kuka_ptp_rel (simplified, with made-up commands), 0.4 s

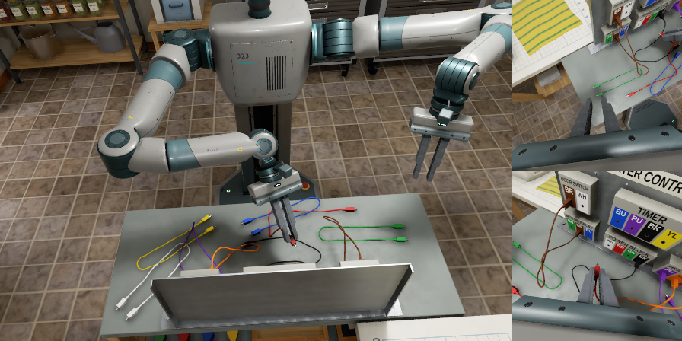R joints 89 20 -93 118 51 -79 80, 617 42 114, 56 23 -79, 38 -92 0, 11. L joints 132 72 -117 122 98 -79 28, 527 389 226, 29 -10 -95, -34 -94 0, 22. Torso joints 687. Base. Camera 1130 -25 1002, -64 -1 -77, 4 100 -5

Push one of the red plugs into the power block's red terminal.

R: PTP_REL {A1 -2.24, A2 -3.70, A3 -1.17, A4 -8.84, A5 -2.99, A6 -5.32, A7 8.91}
R: GRIP(0.0)
